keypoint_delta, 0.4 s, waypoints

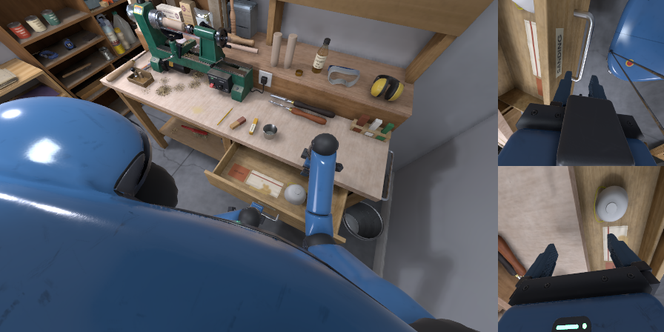R 263 640 361, 12 96 25, -43 27 -86, 94. L 34 774 176, 15 94 31, -43 34 -84, 35. Base. Camera 902, 0 88 48, 100 0 0

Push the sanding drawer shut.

R500500500500501499500501500 L507544508501500500502500500 B500500500
